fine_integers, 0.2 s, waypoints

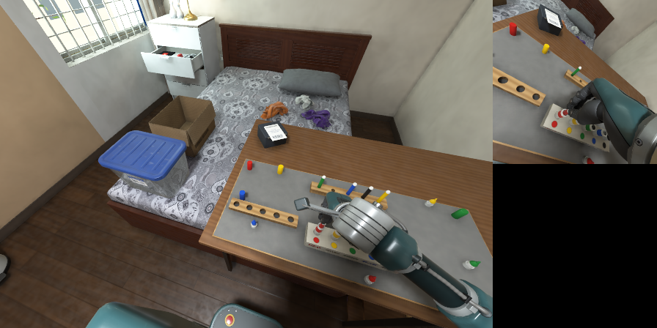R 420 -120 937, -1 0 -100, 100 -6 -1, 0, tips 15 41 124, 24 51 126, 6 50 125, -10 40 66, -21 39 60. Base. Camera 127 20 1445, 63 20 -75, 31 -95 0
42016,-11996,93661,-22895,-21467,73,0,1514,4124,12446,2376,5064,12557,611,5042,12513,-960,4022,6563,-2142,3919,5956,0,0,0

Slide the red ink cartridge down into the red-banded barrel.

42307,-12584,90976,-22908,-21459,70,0,1517,4452,12335,2357,4826,12448,633,4812,12413,-958,4022,6181,-2039,3921,5577,-30,-22,1
